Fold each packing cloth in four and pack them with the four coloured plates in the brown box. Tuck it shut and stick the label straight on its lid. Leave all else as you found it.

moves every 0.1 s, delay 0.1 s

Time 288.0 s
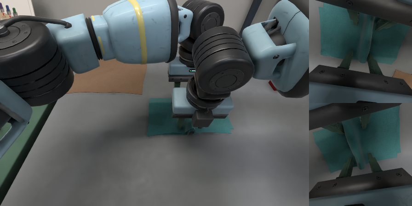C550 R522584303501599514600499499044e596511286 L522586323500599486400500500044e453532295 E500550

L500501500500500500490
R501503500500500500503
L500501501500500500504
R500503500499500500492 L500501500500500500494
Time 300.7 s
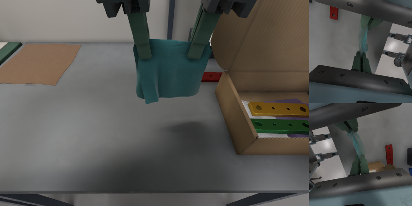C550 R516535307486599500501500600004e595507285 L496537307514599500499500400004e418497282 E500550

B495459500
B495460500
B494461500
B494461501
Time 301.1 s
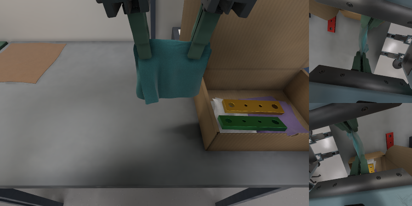C550 R516535307486599500501500600004e595507284 L496537307514599500499500400004e418497282 E500550

B494461501
B495462500
B495462500
R500500500 B495463500
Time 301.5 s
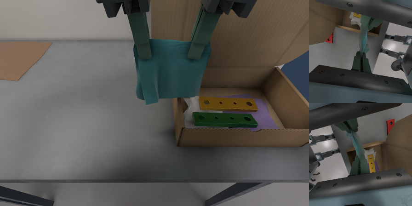C550 R516535307486599500501500600004e593507285 L496537307514599500499500400004e416497283 E500550

B495465500
B495466500
B495467500
B495468500
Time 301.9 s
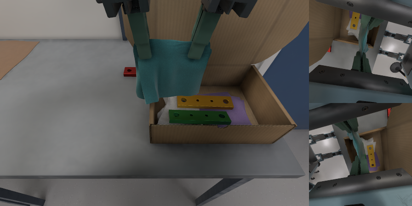C550 R516535307486599500501500600004e595507285 L496537307515599500499500400004e418497282 E500550

B495470500
B496471500
B496472500
B496474500
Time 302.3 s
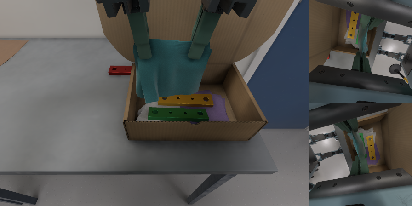C550 R516535307486599501501500600004e595507285 L496537307514599500499500400004e417497283 E500550

B497476500
B497478500
B497480500
B497482500
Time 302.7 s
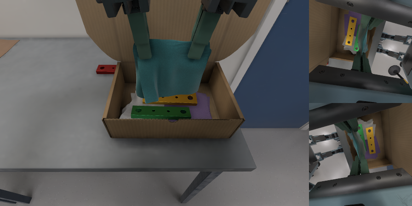C550 R516535307486599500501500600004e594507285 L496537307514599500499500400004e417497282 E500550

B498484500
B498486500
B498488500
B499491500
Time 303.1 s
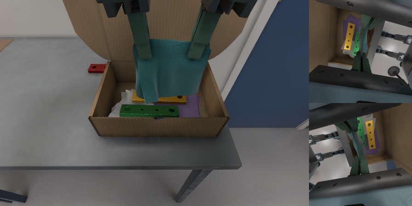C550 R516535307486599500501500600004e593507285 L496537307514599500499500400004e416497283 E500550

B499493500
B499495500
B500497500
hold
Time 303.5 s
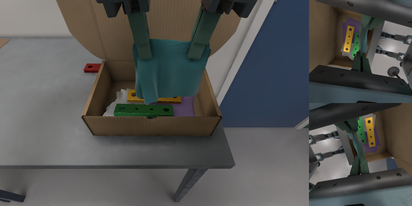C550 R516535307486599500501500600004e593507285 L496537307514599500499500400004e416497283 E500550

hold
hold
hold
hold
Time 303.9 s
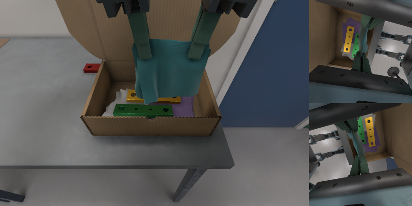C550 R516535307486599500501500600004e593507285 L496537307514599500499500400004e416497283 E500550

hold
hold
hold
hold
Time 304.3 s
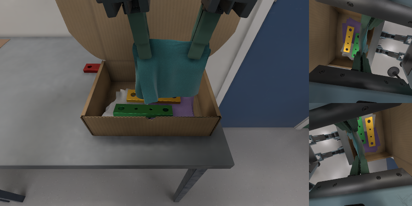C550 R516535307486599500501500600004e593507285 L496537307514599500499500400004e416497283 E500550

R500500500
hold
hold
hold
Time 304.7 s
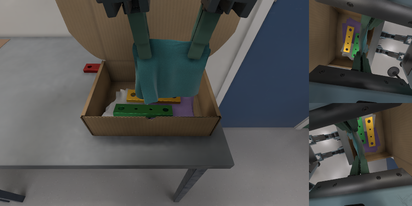C550 R516535307486599500501500600004e593507285 L496537307514599500499500400004e416497283 E500550

hold
hold
hold
hold
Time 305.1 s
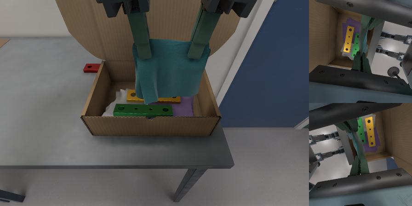C550 R516535307486599500501500600004e593507285 L496537307514599500499500400004e416497283 E500550

R501500503501500500500 L501500503501500500500
R502500508503500500500 L502500508503500500500
R504502514505500500500 L504501514505500500500
R506503519507499499500 L505503519507499500500e505505504
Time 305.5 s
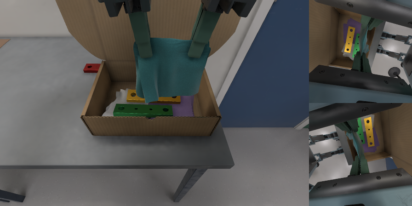C550 R516535309486599502501498600004e593507285 L496537309514599502499502400004e417497283 E500550

R506504521508499499500 L505504521509499500500e505509507
R505505521509499500500 L504505521509500500500
R504506520509500500500 L504506520509500500500
R504507519509500500500 L503507519509499500500
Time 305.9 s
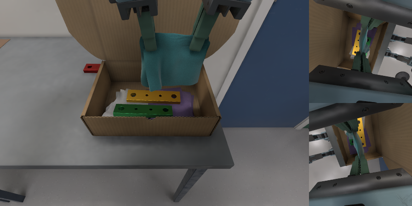C550 R518537317486598513500486599004e595508285 L498539318514598513500514401004e419500285 E500550

R503508518510499499500 L502508518510499500500
R501509517510499499500 L501509517510500500500
R501512516509500500500 L500511516510500500500
R501514515509500500500 L500514516509500499500
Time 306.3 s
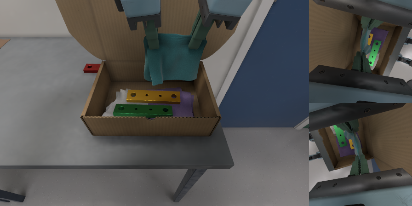C550 R519541326486595529499471596004e597511285 L499543327514595529500529404003e419502286 E500550

R501516514510500500500e506505499 L500516515509500499500
R500517513510500500500e505505499 L499517513510500500500
R500517510508500500500 L500517510508500500500e497502500
R500518507506500500500 L500517507506500500500
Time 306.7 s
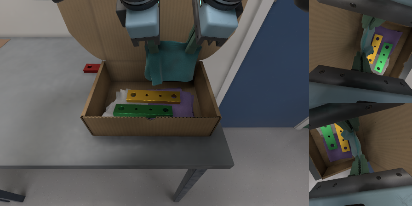C550 R519548332486590542499458591004e599514285 L499550332515590542500542409003e417504287 E500550

R500519505504500500500 L500518505504500500500
R500520504 L500520504
R500519501 L500518501
R500517495499500500500 L500517496499500500500
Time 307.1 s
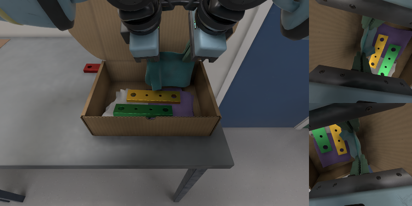C550 R519556335486588546500454589004e600518286 L500558335515588546500546411003e417508288 E500550

R500515489498500500500 L499514489497500500500
R500513484497500500500 L499513484497500500500
R500513481496500500500 L499513482497500500500
R500513481496500500500 L499513481497499500500
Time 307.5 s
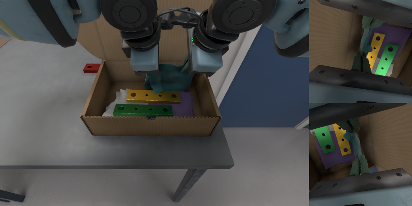C550 R519562331486589544500456590004e601520286 L499564331515589543500544410003e416510289 E500550

R500512482496500499500e503501499 L500512482496499500500e499501500
R500512482496500499500e502500499 L500512483495500500500e499500500
R500512482495500500500 L500512483495501500500
R500512482495500500500 L499512482496500500500
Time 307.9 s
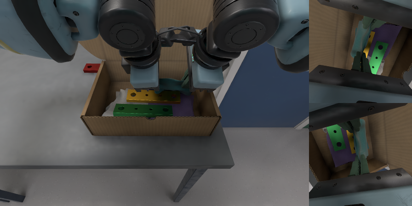C550 R519568322487592538499462592004e603522286 L499570322515592537501538407003e415511289 E500550

R500511483496500500500 L499511483496500501500
R500509484496500500500 L499509484496500501500
R500507488497500500500 L500507487497500500500
R500504492498500500500 L500504492498500500500
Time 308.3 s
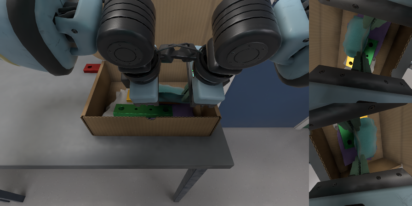C550 R519572315486594533500467594004e603524286 L499574315514594532500533405003e415512290 E500550

R500502496 L500502497
hold
hold
hold
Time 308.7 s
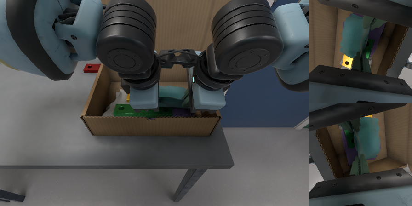C550 R519573313486594531500469595004e603524286 L499575313514594531500531405003e415513290 E500550

R500500500500500500524 L500500500500500500524
hold
hold
hold
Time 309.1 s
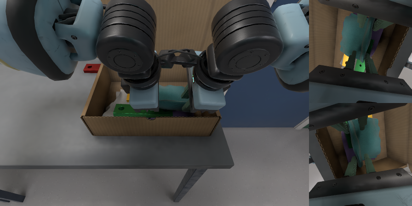C550 R519574313486594531500469595028e603524286 L499575313514594531500531405027e415513290 E500550

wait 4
R500498498499500500500 L500497496499500500500
R500496495497500500500 L499494493497500500500
R500492492496500500500 L499487490494500500500
R500489491495500500500 L500481488492500500500
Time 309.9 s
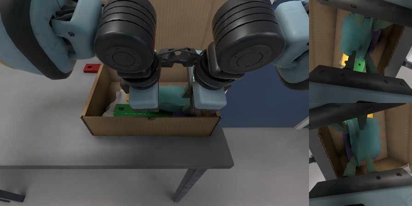C550 R519572312486595528500471596028e603523286 L499573311514595528500528404027e414512289 E500550

R500487492494500500500 L500477489492500500500
R500485493494500500500 L500474492493500500503e501488495
R500484494495500500500e498490498 L499476494493500501500
R500483495496500500500e497489498 L497481496494500501504
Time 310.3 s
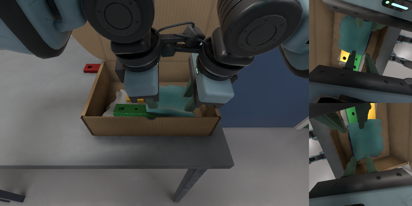C550 R519566308486597520500480598028e603520285 L499562307514598517500517401030e414508287 E500550

R500483496496500500500e497492499 L492484498494500502500
R500483497495500500508e497492499 L485486499495500503505
R502484499493501498500 L478489500495501503500
R504484499492501497509 L473491501495501502505
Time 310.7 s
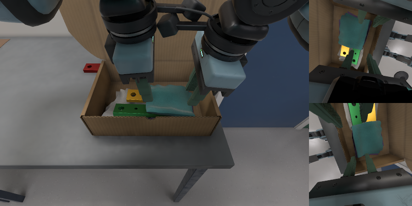C550 R519559306486598514500485599035e602517284 L495556306511599509500509400039e413506286 E500550

R507485500492501496500 L469493502495500502500
R509487501493501496500 L469495502495500503500
R507490501495501498500 L475497502
R505494501497501499500 L484499502498500501500e490499495
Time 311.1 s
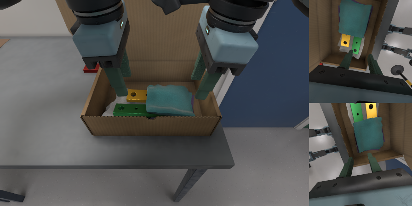C550 R522552306492600502501498600044e600514285 L481553307508600501499501400044e403508283 E500550

L492500501
R501499500499500499503
hold
hold
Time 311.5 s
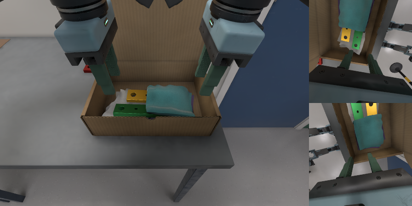C550 R523551306493600500501500600044e600514285 L478553307507600500499500400044e401508282 E500550

hold
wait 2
B500502500
B501505500
B501507500
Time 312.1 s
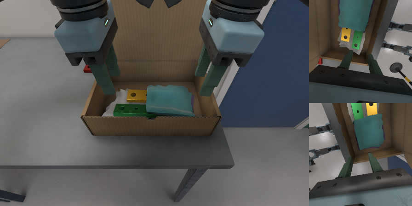C550 R523551306493600500501500600047e599514285 L478553307507600500499500400044e401508282 E500550

B501509500
B501511500
B502513499
B502515499
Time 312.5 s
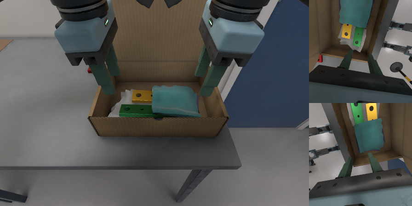C550 R523551306493600500501500600047e599514285 L478553307507600500499500400044e401508282 E500550

B503517499
B503519500
B503521500
B503523500
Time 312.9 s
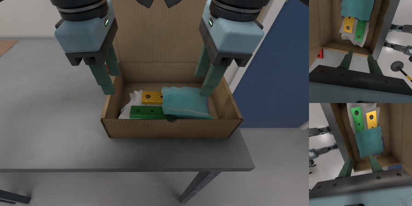C550 R523551306493600500501500600047e600514285 L478553307507600500499500400044e402508282 E500550

B503525499
B504527499
B504528499
B504529499
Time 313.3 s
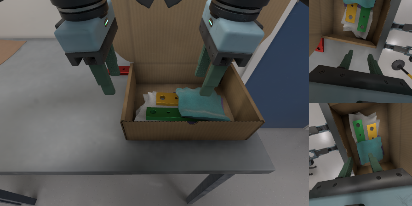C550 R523551306493600500501500600047e601514285 L478553307507600500499500400044e403508282 E500550

B504531499
R500500500 B504533499
B505534499
B505535499
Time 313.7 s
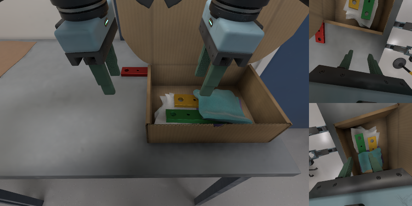C550 R523551306493600500501500600047e600514285 L478553307507600500499500400044e401508282 E500550

B505536499
B505537499
B505538499
B505539499
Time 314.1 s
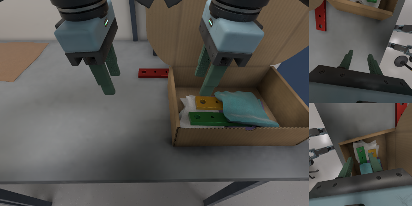C550 R523551306493600500501500600047e601514285 L478553307507600500499500400044e403508282 E500550

B506539499
B506540499
B506540499
B505540499
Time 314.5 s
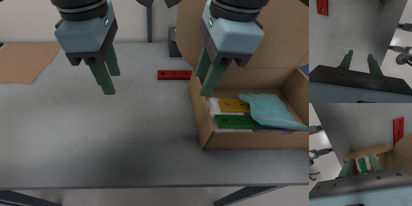C550 R523551306493600500501500600047e600514285 L478553307507600500499500400044e401508282 E500550

B505540499
B505540499
B506540499
B506540499
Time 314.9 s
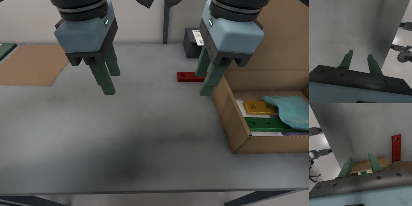C550 R523551306493600500501500600047e602514285 L478553307507600500499500400044e404508282 E500550

B506540499
B505540499
B505539499
B505538499
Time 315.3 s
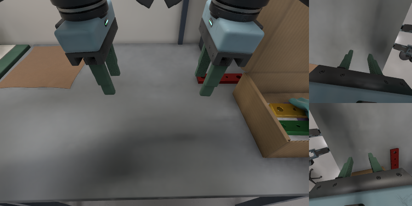C550 R523551306493600500501500600047e602514285 L478553307507600500499500400044e404508282 E500550

B505536499
B505535499
B505534499
B505534499
